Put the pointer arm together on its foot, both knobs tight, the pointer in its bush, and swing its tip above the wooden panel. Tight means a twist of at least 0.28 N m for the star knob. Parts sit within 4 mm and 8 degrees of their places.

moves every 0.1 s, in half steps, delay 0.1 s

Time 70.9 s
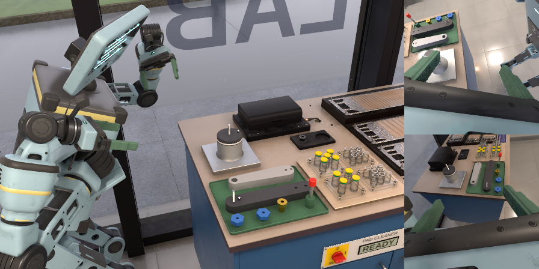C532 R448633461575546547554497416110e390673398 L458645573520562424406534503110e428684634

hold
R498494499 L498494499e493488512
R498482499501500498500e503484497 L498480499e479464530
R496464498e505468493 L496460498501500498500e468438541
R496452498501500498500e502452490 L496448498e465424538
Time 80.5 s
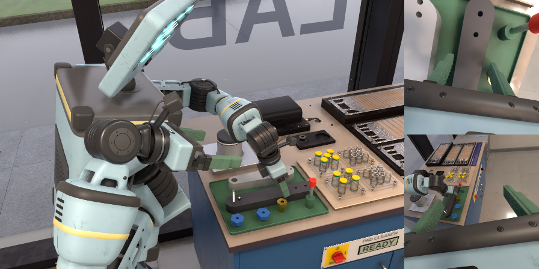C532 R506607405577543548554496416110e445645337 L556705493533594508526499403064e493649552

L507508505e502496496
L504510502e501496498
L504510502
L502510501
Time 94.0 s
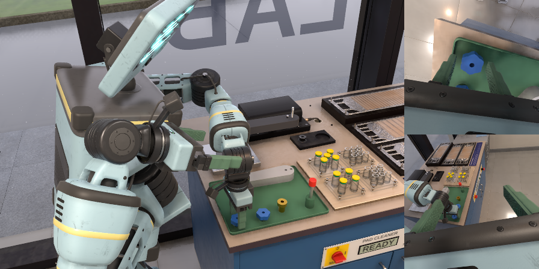C532 R506607405577543548554496416110e445645337 L519711465501600500469501595055e497636536

hold
hold
hold
L500500500500498500460
L500500500500498500460
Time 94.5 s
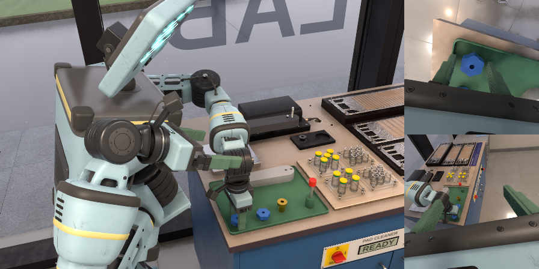C532 R506607405577543548554496416110e445645337 L519712465501600500469501595055e497636536

L500500500500500500460
L500500500500500500460
L500500500500500500490
L500500500500500500490
L500488500500500500490
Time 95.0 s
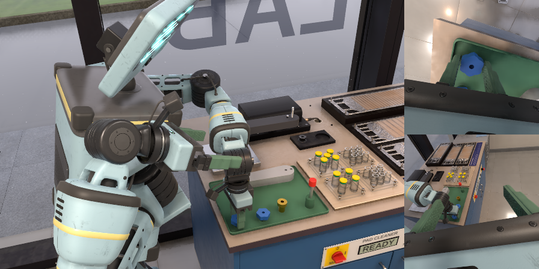C532 R506607405577543548554496416110e445645337 L519712465501600500468501595041e497636536

L500466500
L500446511500496500500
L500434526500486500500
L497436550502474501500
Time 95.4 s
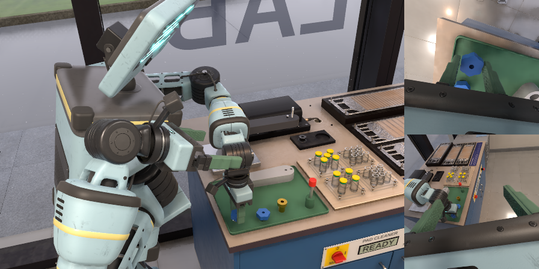C532 R506607405577543548554496416110e445645337 L519704467502600500466501594041e497630540

L498444575502464501500e484456571
L495452591499458502500e476458585
L495456597499454502500
L497460598500454500500
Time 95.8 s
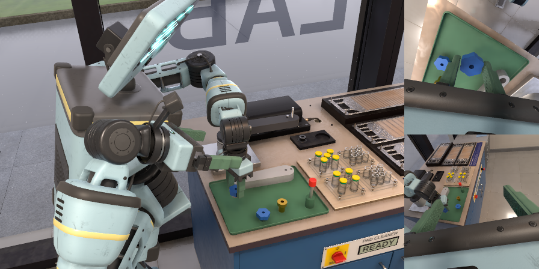C532 R506607405577543548554496416110e445645337 L518692483501600500441501581041e492622557

L496462600502456501500
L496466600501456503500
L496468600499456502500e449476578
L496470600500456500500
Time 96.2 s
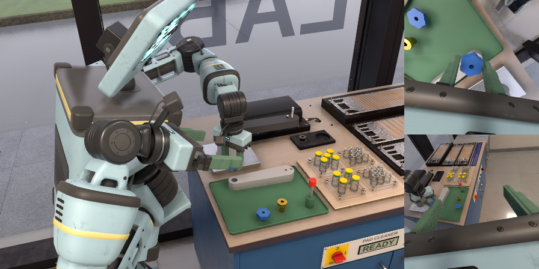C532 R506607405577543548554496416110e445645337 L518684505501600500418501557041e482617576

L497470602502456501500
L497472602502456501500
L497474602500456500500
L497476602500456500500e435488553
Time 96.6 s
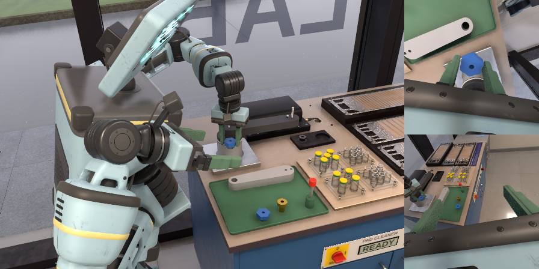C532 R506607405577543548554496416110e445645337 L517678527501600500404501527041e469614590

L497478602502456501500
L498482601502456501500
L496490600500456500500
L496494589500462500500
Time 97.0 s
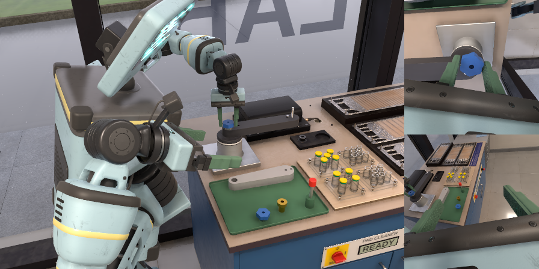C532 R506607405577543548554496416110e445645337 L516673549501600500400501494041e455614600

L496498568502472501500
L499500540502484501500
L500500517
L501500503500498500500
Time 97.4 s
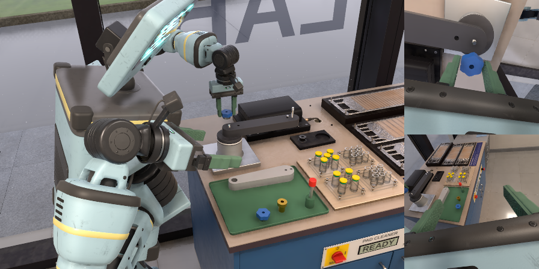C532 R506607405577543548554496416110e445645337 L515673562501600500403501476041e450615603

hold
hold
L504500484e509490493
L508502471
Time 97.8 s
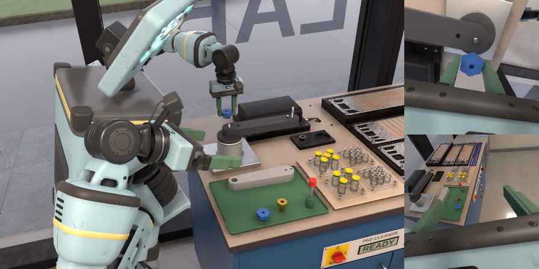C532 R506607405577543548554496416110e445645337 L516673561501600500403501475041e451614603

L508502464
L507504466
L505508478
L502512490
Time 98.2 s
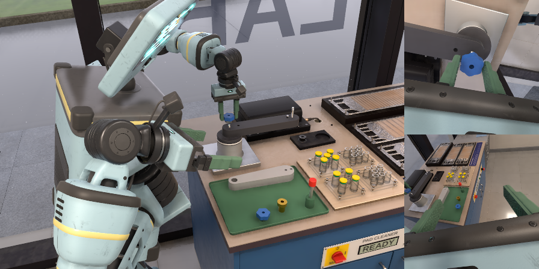C532 R506607405577543548554496416110e445645337 L517674554501600500403501475041e455614600

L502510496
hold
L500500500
hold
hold
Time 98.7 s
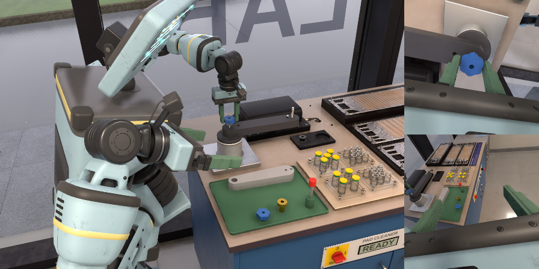C532 R506607405577543548554496416110e445645337 L517676554501600500403501475041e456614600

hold
L499502502
L500506500
L500508500
L500510500
L500508500
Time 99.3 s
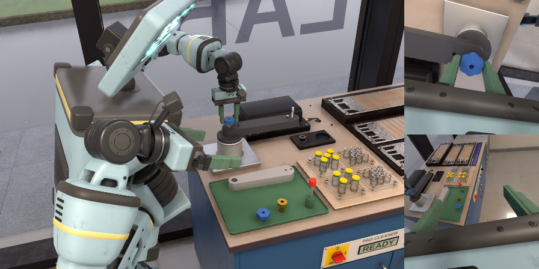C532 R506607405577543548554496416110e445645337 L518677554501600500403501475041e456615600

L500506500
hold
hold
hold
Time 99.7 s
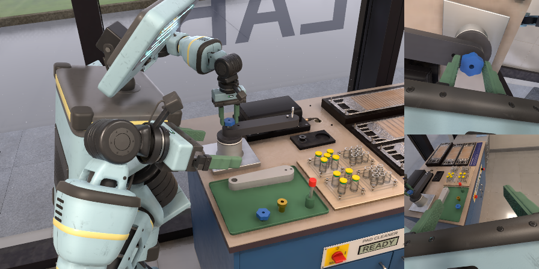C532 R506607405577543548554496416110e445645337 L517678554501600500403501475041e456615600

L500500500501542498500
L500500500501584498500e499506502
L500500500500608500500
L500500500500616500500e498508504
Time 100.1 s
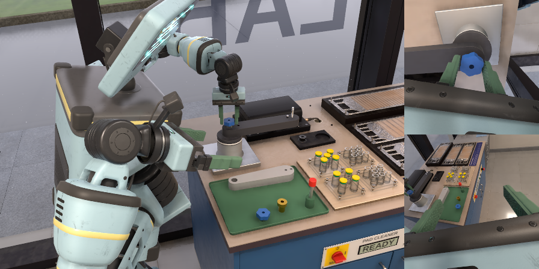C532 R506607405577543548554496416110e445645337 L517678554501600500403501526041e456617601

L500500500499618497500
L500500500498616499500
L500500500498614499500e499508502
L500500500498614499500
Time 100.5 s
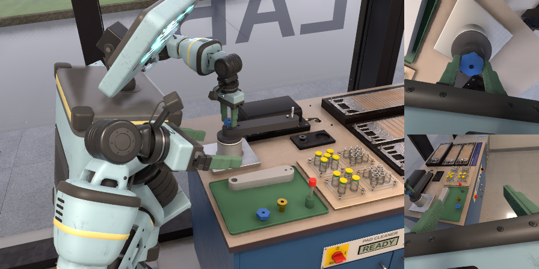C532 R506607405577543548554496416110e445645337 L517678554501600500457500590041e456619601

L500500500498616499500
L500500500498616499500e498508504
L500500500498616499500
L502500501498614499500
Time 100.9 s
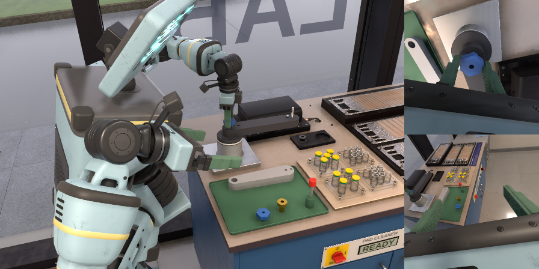C532 R506607405577543548554496416110e445645337 L517678554501600501540499592041e456621602

L502500501498614499500e497508503
L502500501498614499500
L502500501498614499500
L502500501498614499500e500506500
